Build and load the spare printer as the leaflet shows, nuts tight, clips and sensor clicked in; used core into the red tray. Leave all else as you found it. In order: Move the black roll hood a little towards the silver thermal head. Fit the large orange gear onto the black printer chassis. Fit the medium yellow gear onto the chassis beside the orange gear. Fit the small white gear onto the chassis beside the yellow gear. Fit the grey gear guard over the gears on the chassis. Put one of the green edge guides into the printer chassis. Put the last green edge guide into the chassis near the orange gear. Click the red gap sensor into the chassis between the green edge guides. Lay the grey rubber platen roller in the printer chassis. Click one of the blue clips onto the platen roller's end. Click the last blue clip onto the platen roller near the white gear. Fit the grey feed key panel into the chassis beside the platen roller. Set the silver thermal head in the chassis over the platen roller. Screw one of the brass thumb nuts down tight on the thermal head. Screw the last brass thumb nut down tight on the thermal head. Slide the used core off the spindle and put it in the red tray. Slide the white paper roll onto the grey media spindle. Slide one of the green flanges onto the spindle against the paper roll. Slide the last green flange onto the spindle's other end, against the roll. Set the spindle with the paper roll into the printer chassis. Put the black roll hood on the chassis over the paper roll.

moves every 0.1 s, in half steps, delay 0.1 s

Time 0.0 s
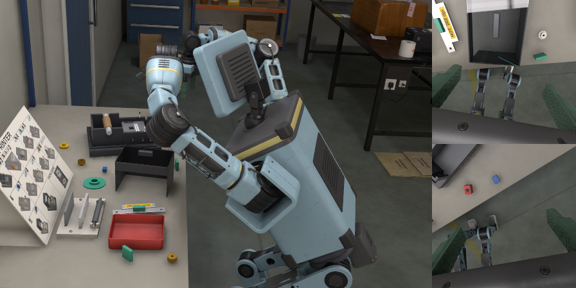C526 R485693748500600500525500597110e560648761 L468679650500600500524500597110e476653580

hold
R500496500 L500496500
R500488500e502488499 L502490499e494504505
R502478499e505476496 L503478500e489502509
R502470499e503466495 L501470502e492492509
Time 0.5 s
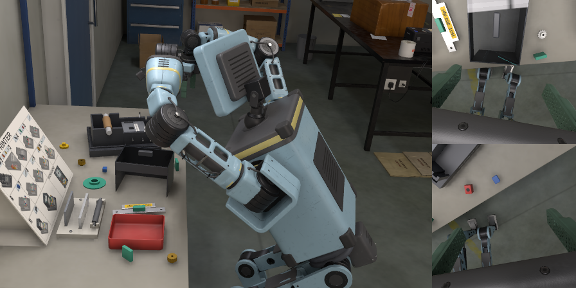C526 R485691748500600500525500597110e560647760 L468677650500600500524500597110e476653580

R502462499e503460495 L500462500e497482508
R500452500e503454492 L500452500e499474508
R500446500501500502500e502452490 L502446499501500502500e503466510
R500452500e502456493 L500452500e505464506
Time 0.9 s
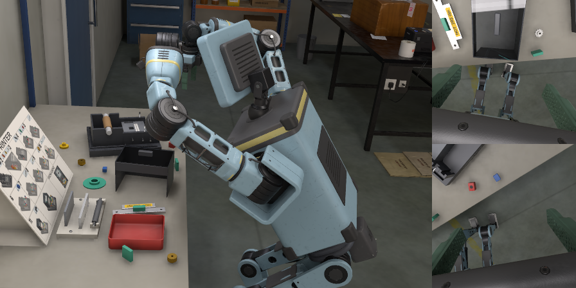C526 R485681748500600500525500597110e561638759 L469667650500600501524499597110e475649582

R500456500e502458493 L500456500e508460503
R500460500e502460496 L500462500e507460502
R500460500e502460496 L500460500e507458502
R500458500e502458496 L500458500e510456502
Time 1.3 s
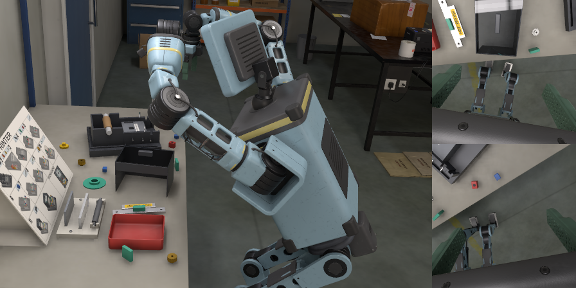C526 R485670748500600501525499597110e561627757 L469657650499600501524499597110e477639583

R500458500e503458495 L500460500e508458501
R500458500e503458495 L500458500e507458502
R500456500e503456495 L500454500e508456503
R500454500e503454495 L500454500e510454502
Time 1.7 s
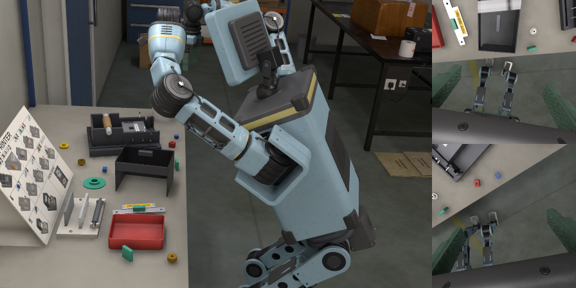C526 R485662748499600501525499597110e561620756 L469648650499600501524499597110e478632583

R500454500e503454495 L502456499e508456501
R500454500498500501500e503454495 L503456500498500501500e510456502
R500456500e506454495 L501454502e510456502
R501458502e503454495 L501456502e510456499
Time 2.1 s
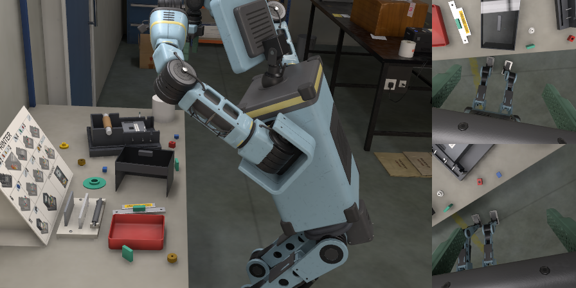C526 R485652747499600500525500597110e562610755 L469638650499600500524500597110e480622584

R501456502e505452493 L500456500501500502500e510456499
R502456499501500502500e503452492 L500458500e512456498
R500458497e503454492 L500458500e513458500
R500462500e501456492 L500462500e513460502
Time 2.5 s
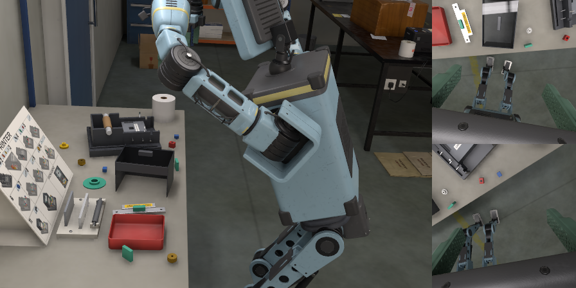C526 R486642747498600501525500597110e563599753 L469629650498600501524500597110e482612584

R498462501e499456490 L500462500e513462502
R498468501e498458491 L497466500e515464503
R497476500500500497500e497462490 L497476500499500498500e516466500
R497488500e494472492 L496488501e514476501
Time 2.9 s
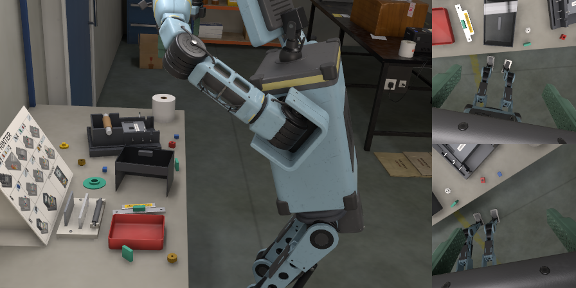C526 R485634748499600501525500597110e563590751 L469621650498600501524500597110e485604584

R496500501499500498500 L494500502500500497500
R497506503499500498500 L496506501
R498502501
hold
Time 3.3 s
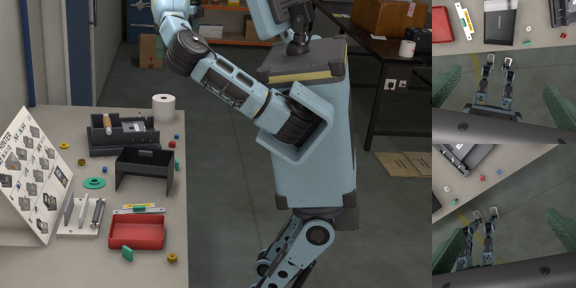C526 R484635748501600500525500597110e561587750 L468621651500600501524499597110e487602585

hold
hold
hold
L500500503502500499500
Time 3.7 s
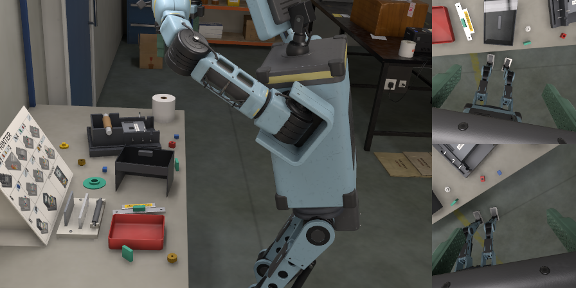C526 R485634748500600500525500597110e561587750 L468621650500600501524499597110e487601585

L505500506503500497500
L511500509506498495500
L514502514509498492500e499500496
L517504517511496488500e499500493
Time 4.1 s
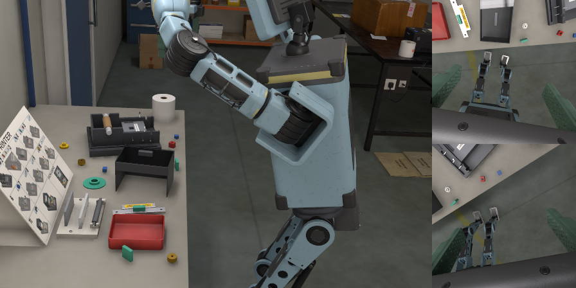C526 R485634748500600500525500597110e561587750 L470621652503600504523495597110e486602585

L521502519512496487500e498502494
L525502520514494483500e496504493
L529500525517492480500e495506491
L533498527517492477500e494510492
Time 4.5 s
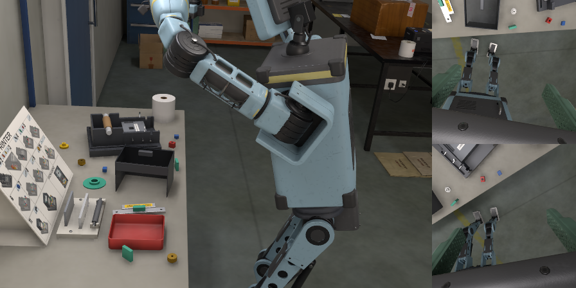C526 R485634748500600500525500597110e562586750 L474622657514598514518483597110e486602583

L539494530519492473500e492512494
L543488532519488470500e494510490
L546484532520486465500e492512488
L549476532520486462500e494510487
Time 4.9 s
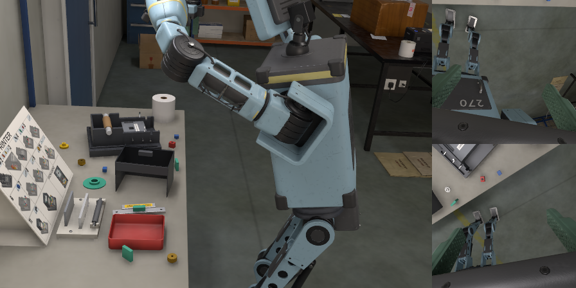C526 R485634748500600500525500597110e561587750 L483620663532590529506468594110e484605581

L547472531519484458500e491516487
L549460529519482452500e491516484
L547454528517480446500e490520482
L543444526513480441500e493516485
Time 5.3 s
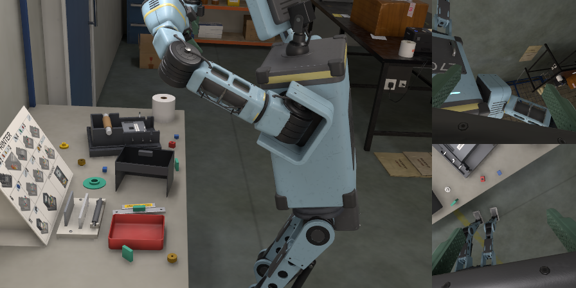C526 R485634748500600500525500597110e561587750 L494613670554570546481457588110e483608578

L538438523512480437500e491518484
L528428521510480434500e491522484
L519422516504480428500e491522484
L508418512502480422500e492520481
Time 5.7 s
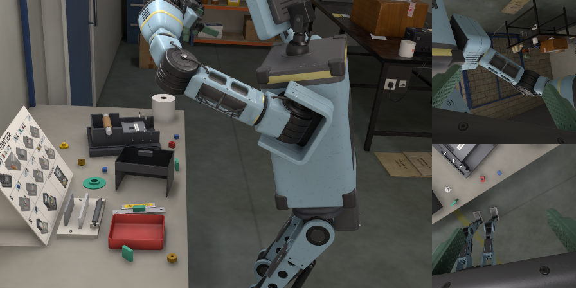C526 R485634748500600500525500597110e562587750 L501599675572535560449468580110e481612575

L494416508499482419500e493522477
L481414506497484416500e493522480
L466418503491486413500e495522478
L450428503487488408500e493524480
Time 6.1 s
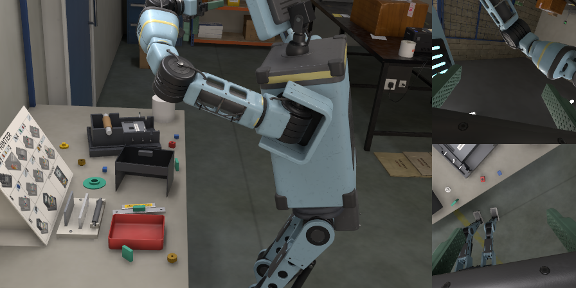C526 R485634748500600500525500597110e562586750 L499581676571491570431508571110e480616571

L443436507485490405500e496520480
L434452512481494403500e497518484
L433464517476496404500e498510488
L431486527471498401500e498508491
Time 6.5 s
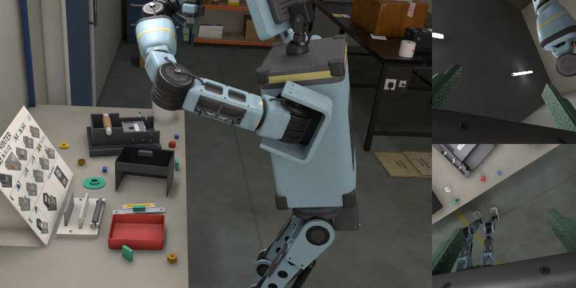C526 R485634748500600500525500597110e562586750 L486568678547458577452562563110e479619567

L432506537468496404500e500502494
L436520539466492411500e503492495
L439534533465486422500e505486493
L436546523464480436500
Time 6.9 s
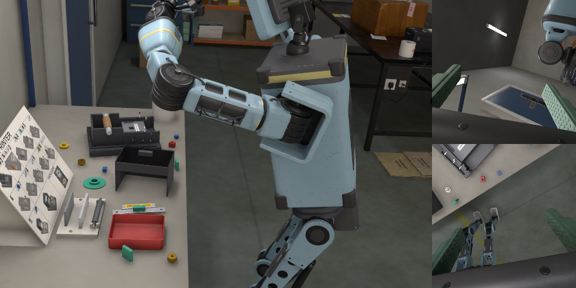C526 R485634748500600500525500597110e562586750 L471570686512457590506590542110e479619566

L435544510466472450500
L432546497465466462500e508478485
L433546483466464469500e511472482
L438546471465464472500e514468480
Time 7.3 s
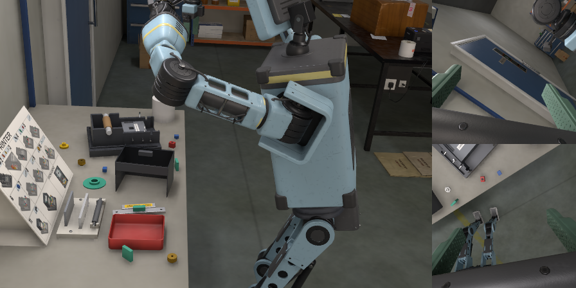C526 R485634748500600500525500597110e562586750 L457580687480483597532592523110e480615563

L443546461465464475500e514470483
L450550453465464475500
L455552447467464473500
L461552439468466472500
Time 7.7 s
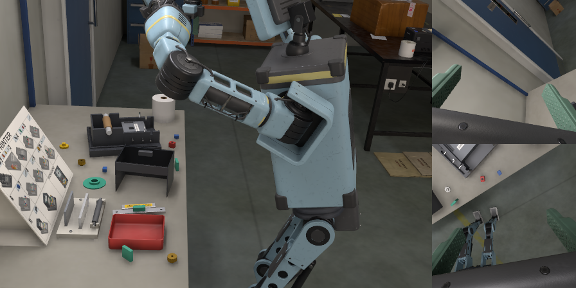C526 R485634748500600500525500597110e562587750 L444592677452517586548587510110e484607558

L466560432470466471500
L472568427470466468500
L478576424473468462500e503502485
L483584425475470458500e497514487
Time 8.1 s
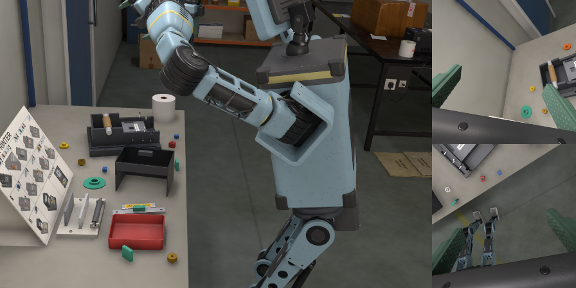C526 R485634748500600500525500597110e562587750 L439604663442543569564577506110e486604555

L490592424475470455500e497514487
L499590425475472455500e497514490
L507596425475472455500e494520490
L516584429476474457500e494522490
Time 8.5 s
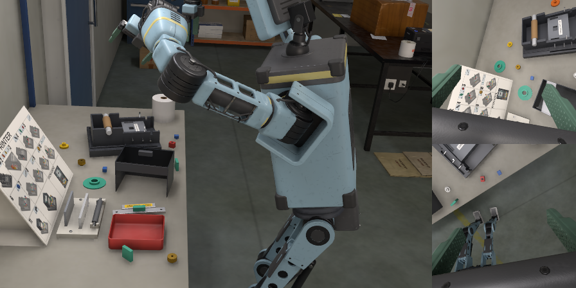C526 R485634748500600500525500597110e561587750 L437624647449572547584553511110e485608551

L520580431478476459500
L524566435480480462500
L528560440480482464500
L530552446480484467500e495520494
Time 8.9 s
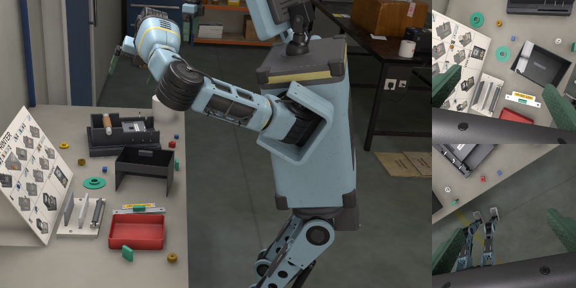C526 R485634748500600500525500597110e562586750 L442641632467591526594528519110e485612549

L530544448481486472500e495520494
L528536453482488473500e496518493
L526530460485490476500e496516495
L523522465486492480500
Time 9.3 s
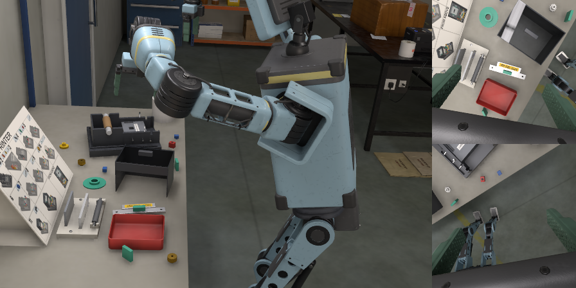C526 R485634748500600500525500597110e562587750 L448650621486598511596511526110e484616547

L521518469489492483500
L518514474490494485500
L514510480491496489500
L510508487494498492500
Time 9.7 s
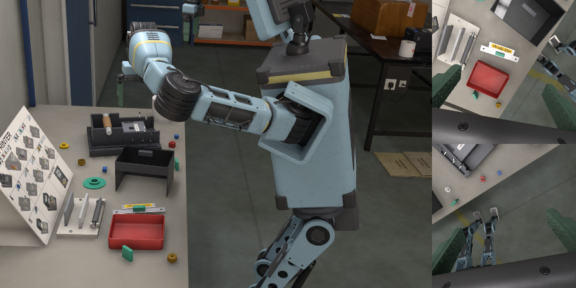C526 R485634748500600500525500597110e562587750 L452653615497600502595502531110e483618546

L505504490496498495500
L502502496
hold
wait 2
R501500502
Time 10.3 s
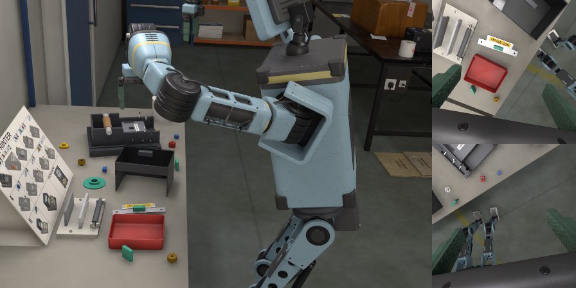C526 R485634748500600500525500597110e562587750 L453654613500600500595500532110e483618545

R504500505501502502500
R506498510
R507498515504504502500
R511498519504506502500e516492500
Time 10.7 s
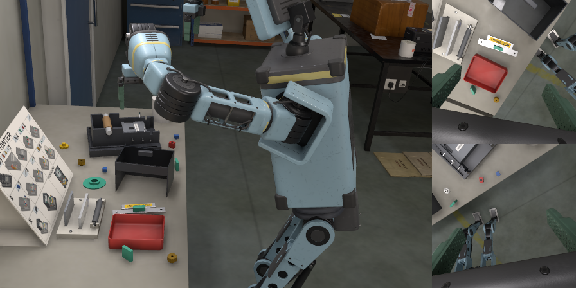C526 R486634749499600501526499596110e563586751 L453654613500600500595500532110e483618545

R515496524504506505500e523490502
R519494528505506506500e528494508
R522498532507508505500e531496508
R525498536507508505500e534494506
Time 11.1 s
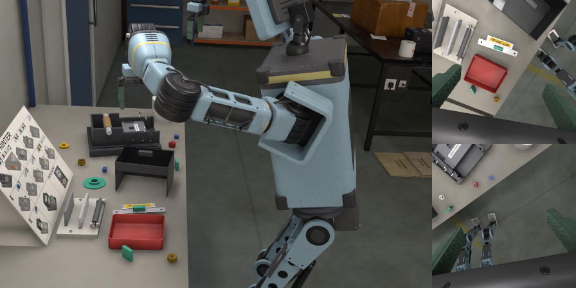C526 R489633755496600505531496595110e567585752 L453654613500600500595500532110e483618545

R530500538507510505500e538494507
R531498539506510508500e543496511
R535500541506510508500e547498509
R539506543506512508500e549500511
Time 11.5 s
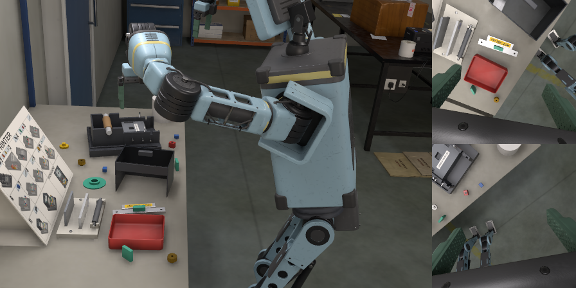C526 R496633763492599510538493592110e576584754 L453654613500600500595500532110e484618545

R540508544506512508500e552504511
R542508543505512509500e556504510
R546520542504512507500e556510513
R545518538503510510500e560512512
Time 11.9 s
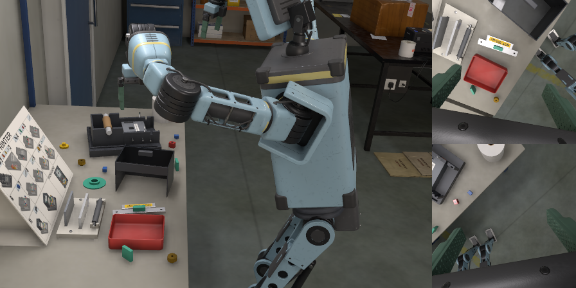C526 R505635772487598515547492588110e587585756 L453655613500600500595500532110e483618545

R545526535501510510500e559518513
R543534529499510508500e559524513
R541536523499508511500e557526512
R537542516499506511500e559532513
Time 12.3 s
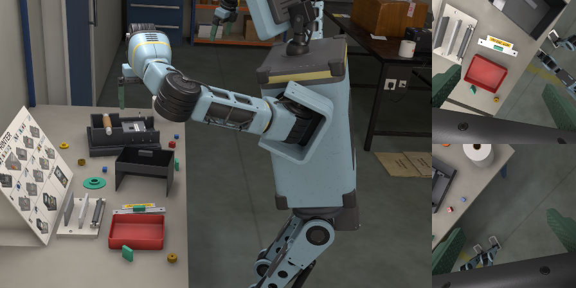C526 R514641779481597517553496584110e600589759 L453654613500600500595500532110e483618545

R534544506496504511500e554536514
R527548498493502514500e551540514
R519546492492502515500e547544515
R506520492491496518500e541550515
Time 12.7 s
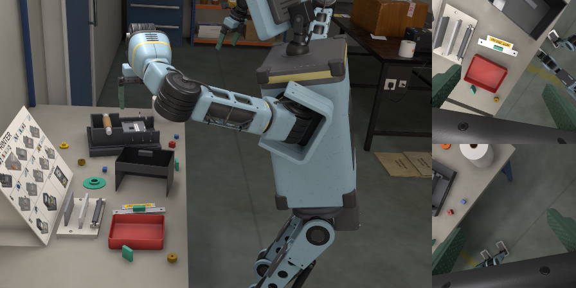C526 R521651780471595514556505583110e612597762 L453654613500600500595500532110e483618545

R496484495494484521500e536554517
R493462498497470521500e527560519
R490450498500464521500e520560520
R492460497501464520500e510562521
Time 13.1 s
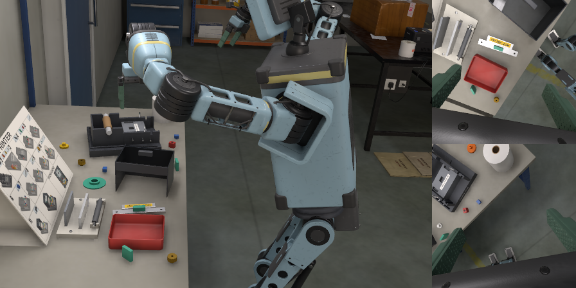C526 R520647779456589505541515590110e620608765 L453654613500600500595500532110e484618545

R490466495501466520500e501562520
R489474493500466518500e490562522
R487478490500466516500e480558523
R484474487503464516500e473552521
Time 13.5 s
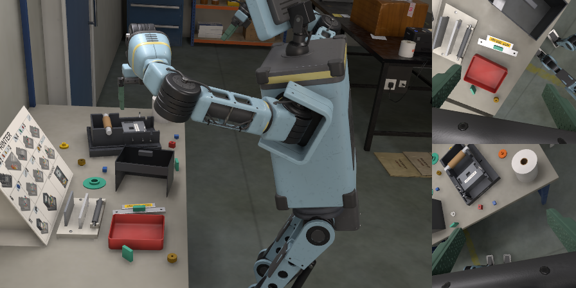C526 R518640778443582492513519597110e621622770 L453654613500600500595500532110e483618545

R479476481506462516500e464550520
R475484477503466513500e456544519
R468506472498472504500e452538517
R461538467492478494500
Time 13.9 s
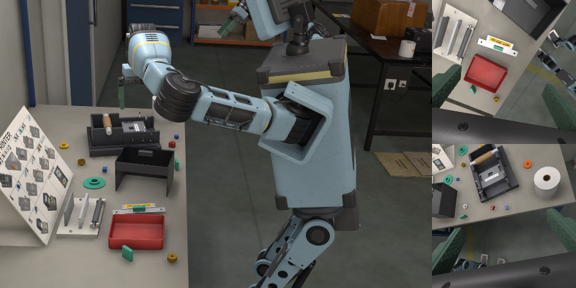C526 R513636773439576478485517598110e613633774 L453654613500600500595500532110e483618545

R456554464490484485500e436530515
R455550460493486482500e435520510 Le498504501
R457544455496486483500e436510508
R457540450500484482500e433504505
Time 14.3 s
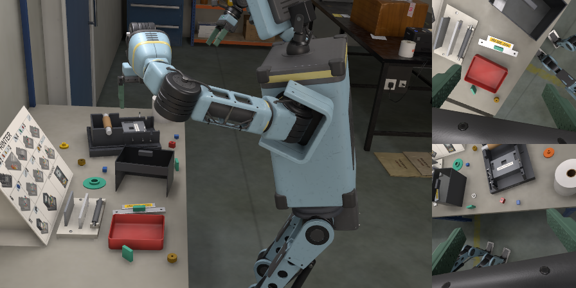C526 R504646765451580466476524594110e601639777 L453654614500600500595500532110e484618545

R463532450503484482500e433496502
R467526455506486482500e441490498
R471526459509486482500e441486495
R473516462511486485500e447478493
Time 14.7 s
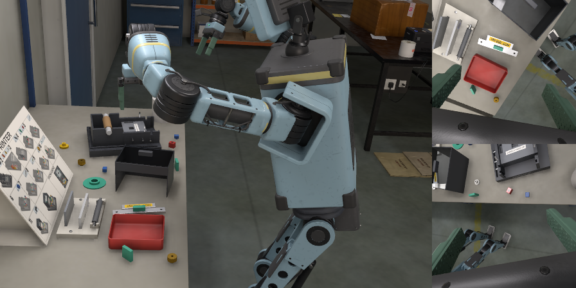C526 R496653755466587464468526591110e586638778 L453654613500600500595500532110e483619546

R477516464513488484500e448476492
R480512467513490484500e448474489
R482508473514492486500e456472488
R486502480517492489500e463468487
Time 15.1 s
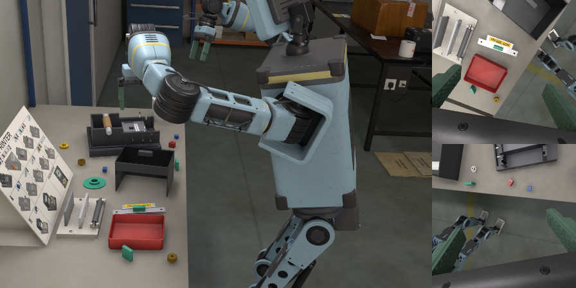C526 R491656747481594471462521590110e572631775 L453654613500600500595500532110e483619546

R490506485517494489500e466470487
R491498487517494489500e473466486
R494498490517496489500e471468485
R494494492516496491500e477468485
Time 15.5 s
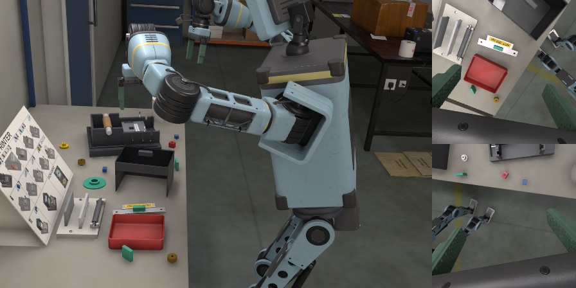C526 R489657744490598481460514591110e567626773 L453654613500600500595500532110e483619546

R495498497515498493500e481472487
R496498498513500491500
R497492500513500494500e487474488
R498492501512498495500e490472488
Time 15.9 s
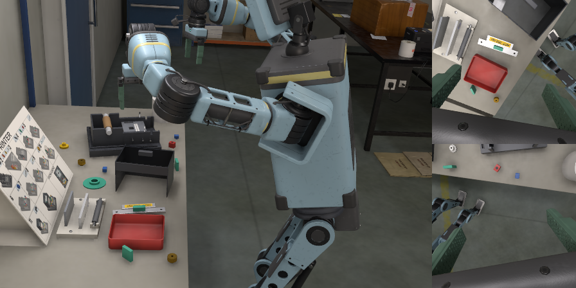C526 R488656743497600492460506591110e562621770 L453654613500600500595500532110e483619546

R500494500509500495500e492482491
R500498500507500496500
R500496503506500498500
R500498503504500499500e496490495
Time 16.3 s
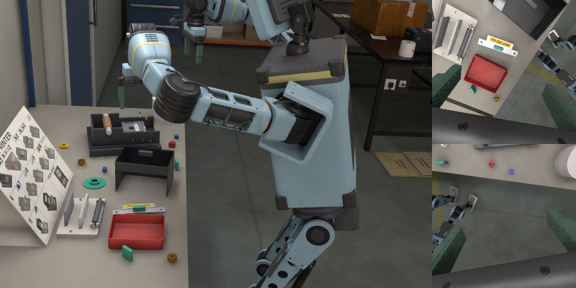C526 R488654744499600498459501591110e560616768 L453654613500600500595500532110e483619546

Re499488496
hold
hold
hold
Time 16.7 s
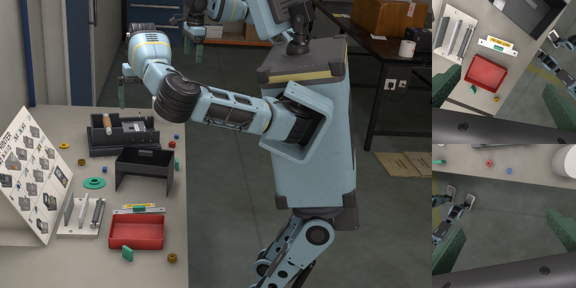C526 R488654744499600500460500591110e560615767 L453654613500600500595500532110e483619546

hold
R500500500500500500500
R502500499 B501499502
B502496504
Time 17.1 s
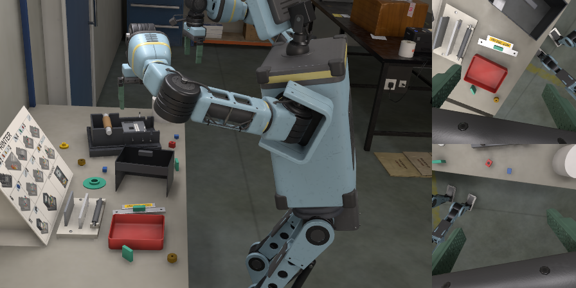C526 R488654744500600500459500591110e560615767 L453654613500600500595500532110e483619546

B503492507
B504489511
B506487514
B508484517
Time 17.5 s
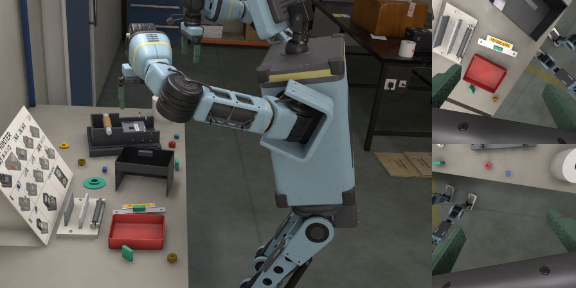C526 R484654745500600500457500590110e557615770 L453654614500600500594500534110e485619547

B509482520
B510479523
B511477525
B512474527
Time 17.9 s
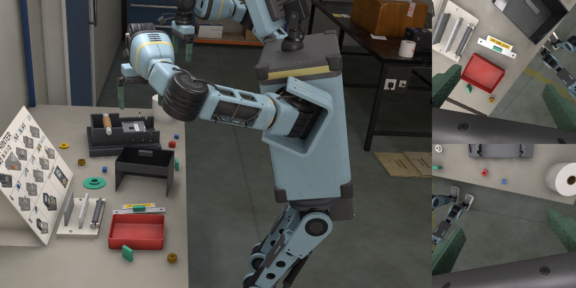C526 R475654748500600500451500587110e547615777 L453654615500600500592500540110e488619549

B513472530
B514470532
B515468534
B516467536
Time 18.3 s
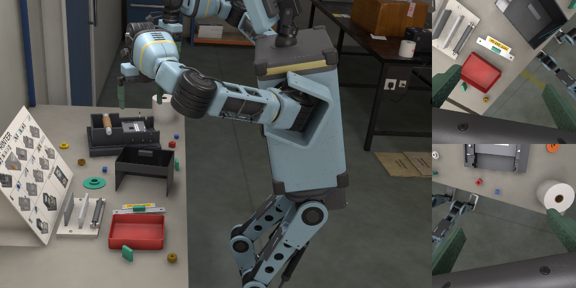C526 R460654751500600500443500582110e527615788 L452654617500600500587500550110e494619556

B517465538
B518464539
B519463539
B519462540
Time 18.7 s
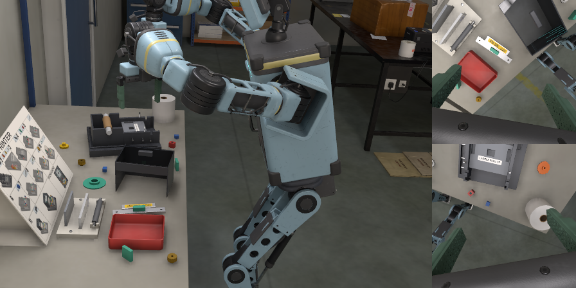C526 R446654753500600500434500576110e511615795 L451654618500600500581500558110e499619561

B519462541
B519462542
B519461542
B519461542
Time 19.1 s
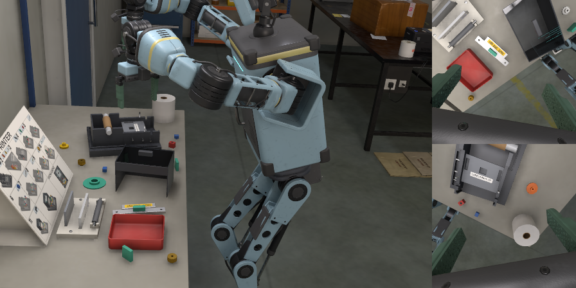C526 R427654753500600500426500567110e486615803 L449654620500600500573500568110e504619569

B519461542
B518462541
B518463540
B518464539
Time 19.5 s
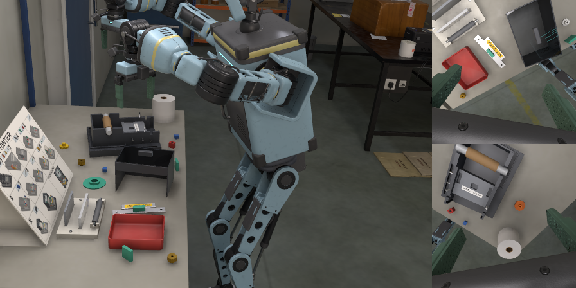C526 R409654751500600500418500557110e461615808 L448654622500600500564500577110e508619578

B517465538
B517466537
B516467535
B515469533
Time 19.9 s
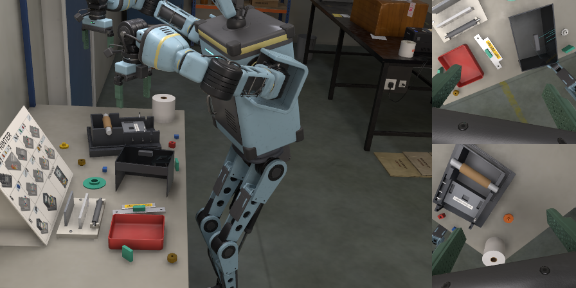C526 R393654747500600500412500547110e438615810 L446654623500600500555500583110e511619587

B513472531
B512474528
B512476526
B511478524
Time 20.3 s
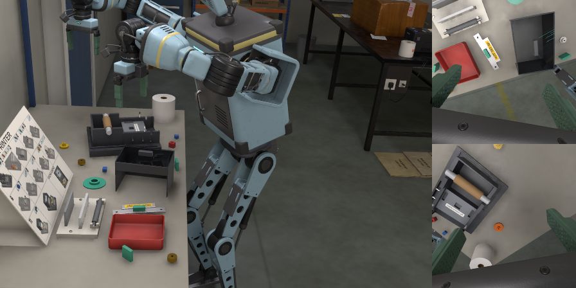C526 R380654742500600500408500539110e419615809 L445654624500600500547500588110e513619594

B509480521
B507483518
B506486515
B505489512
